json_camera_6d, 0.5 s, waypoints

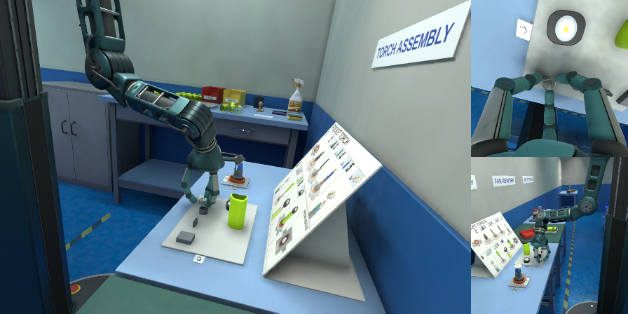R -90 115 710, -11 94 31, -37 25 -89, 30, tips 0 -23 152, 20 12 152, -20 12 153. Base. Camera 361, 11 -94 -31
{"arm": {"position": [-0.090, 0.115, 0.710], "rotation": [0.923, 0.212, -0.322, -0.369, 0.251, -0.895], "gripper": 0.030, "thumb": [0.000, -0.023, 0.152], "index": [0.020, 0.012, 0.152], "middle": [-0.020, 0.012, 0.153]}, "base": [0.000, 0.000, 0.000]}

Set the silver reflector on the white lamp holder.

{"arm": {"position": [-0.091, 0.115, 0.710], "rotation": [0.923, 0.212, -0.322, -0.369, 0.251, -0.895], "gripper": 0.005, "thumb": [0.000, -0.016, 0.152], "index": [0.013, 0.008, 0.151], "middle": [-0.013, 0.007, 0.151]}, "base": [0.000, 0.000, 0.000]}
